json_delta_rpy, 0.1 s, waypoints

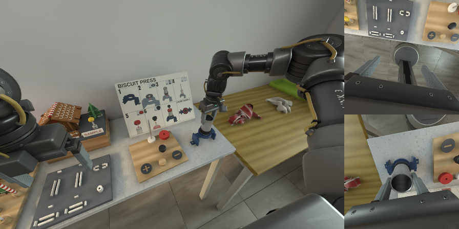R 537 -355 995, 0 0 -100, -15 99 0, 52. L 343 173 1154, 0 0 -100, 0 -100 0, 110. Base. Camera 131 -28 1440, 73 -24 -64, -31 -95 0

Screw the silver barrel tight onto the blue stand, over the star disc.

{"right": {"position": {"x": 0.3, "y": 0.2, "z": 0.0}, "rotation": {"roll": 0.0, "pitch": 0.0, "yaw": -4.5}, "grip": 0.38}, "left": {"position": {"x": -0.2, "y": 0.1, "z": -0.2}}, "base": {"forward": 0.4, "left": 0.0, "turn_left": 0.0}}
